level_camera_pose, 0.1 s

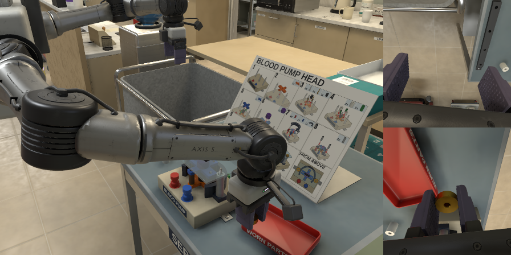R 116 468 478, 0 100 0, -78 0 -62, 27. L -62 313 1098, 0 100 0, 38 0 -92, 94. Base. Camera 563, 0 48 88, 100 1 0
R529617369500600500422500438027 L484578524500600500538500408094 B500500500

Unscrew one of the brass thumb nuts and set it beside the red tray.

R531620365500600500413500452000
